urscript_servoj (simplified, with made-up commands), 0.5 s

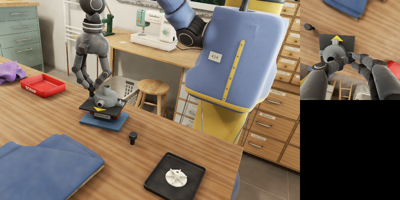R joints 145 30 -147 106 -57 37 -138, 748 -290 944, 0 -1 -100, 36 -93 1, 9, tips 0 -16 176, 15 16 178, -15 14 178. Torso joints 459. Camera 1272 257 1285, -77 -45 -46, -55 83 11
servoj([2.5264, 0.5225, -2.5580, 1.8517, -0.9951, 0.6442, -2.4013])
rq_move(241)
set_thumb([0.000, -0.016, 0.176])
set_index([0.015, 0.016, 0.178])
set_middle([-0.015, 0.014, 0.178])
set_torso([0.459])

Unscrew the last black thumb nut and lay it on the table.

servoj([2.5065, 0.5516, -2.4973, 1.8391, -1.0686, 0.6421, -2.6771])
rq_move(253)
set_thumb([0.000, -0.013, 0.175])
set_index([0.015, 0.011, 0.177])
set_middle([-0.015, 0.012, 0.177])
